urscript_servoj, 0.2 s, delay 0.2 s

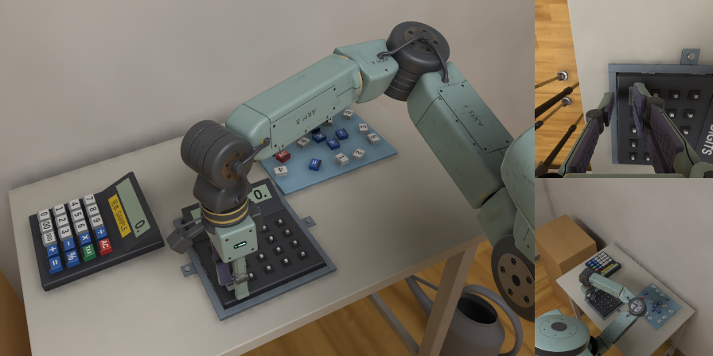R joints 6 108 -81 116 -68 89 17, 460 347 871, -4 0 -100, 100 6 -4, 26. Torso joints 569. Base. Camera -9 459 1510, 70 -26 -67, -38 -92 -4
servoj([0.1043, 1.8880, -1.4187, 2.0180, -1.1847, 1.5510, 0.3033])
rq_move(199)
set_torso([0.569])
set_base([0.000, 0.000, 0.0000])

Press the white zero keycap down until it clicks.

servoj([0.0989, 1.8839, -1.4325, 2.0210, -1.1890, 1.5455, 0.3067])
set_torso([0.568])
set_base([0.000, 0.000, 0.0001])
